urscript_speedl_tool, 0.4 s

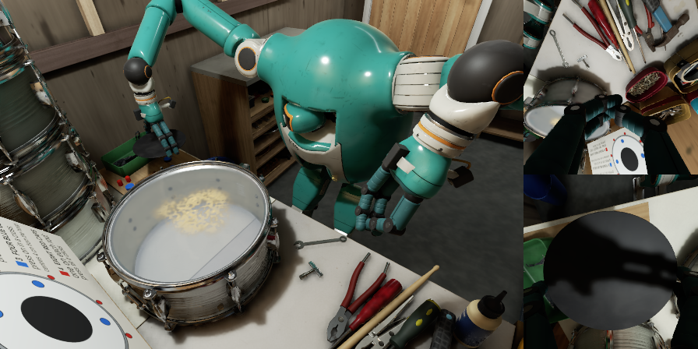R -369 502 795, -2 100 -2, 66 0 -75, 126, tips 0 -92 135, 12 90 137, -12 90 136. L 137 349 288, -40 91 -7, 2 -6 -100, 0, tips 0 -1 139, 12 7 141, -12 1 145. Base. Camera 1378, -5 64 77, 100 7 0

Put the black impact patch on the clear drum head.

speedl(in_tool([-0.025, 0.073, -0.175, 0.00, 0.00, 0.00]), a=5) # right
rq_move(0) # right
set_thumb([0.000, 0.000, 0.000]) # right
set_index([0.000, 0.000, 0.000]) # right
set_middle([0.000, 0.000, 0.000]) # right
speedl(in_tool([0.000, 0.000, 0.000, 0.00, 0.00, 0.00]), a=5) # left
rq_move(255) # left
set_thumb([0.000, 0.000, 0.000]) # left
set_index([0.000, 0.000, 0.000]) # left
set_middle([0.000, 0.000, 0.000]) # left
set_base([0.000, 0.000, 0.000])
